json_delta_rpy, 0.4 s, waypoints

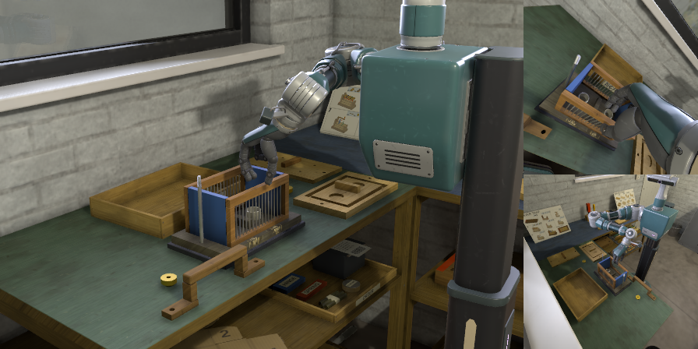R 404 -30 1016, 2 -1 -100, 99 -10 2, 32, tips 15 23 125, 24 70 126, 6 69 126, -10 40 66, -21 39 59. Base. Camera -316 1100 1486, 50 -80 -33, -85 -53 -1

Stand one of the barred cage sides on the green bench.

{"arm": {"position": {"x": 0.7, "y": 0.4, "z": -21.7}, "rotation": {"roll": 0.0, "pitch": -0.1, "yaw": 0.0}, "grip": 0.23, "thumb": {"thumb_x": 0.1, "thumb_y": 3.1, "thumb_z": -0.4}, "index": {"index_x": -1.1, "index_y": -2.6, "index_z": -0.8}, "middle": {"middle_x": 0.0, "middle_y": -2.5, "middle_z": -0.3}, "ring": {"ring_x": -1.0, "ring_y": 0.0, "ring_z": 0.0}, "little": {"little_x": 0.0, "little_y": 0.0, "little_z": 1.0}}}
